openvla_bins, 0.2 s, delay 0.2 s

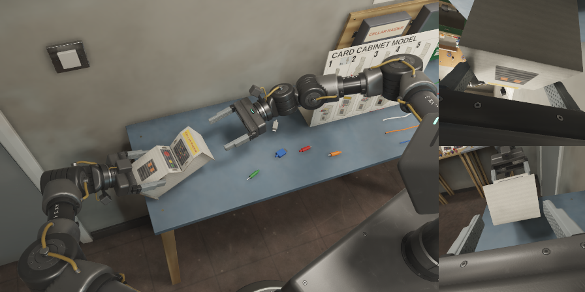R 3 -37 1010, -88 47 -7, -44 -76 48, 91. L -183 62 996, 82 -13 55, -44 -76 48, 95. Camera 979, 6 -55 -83

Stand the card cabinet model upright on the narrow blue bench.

127 128 127 127 127 128 253 127 129 128 128 129 127 212
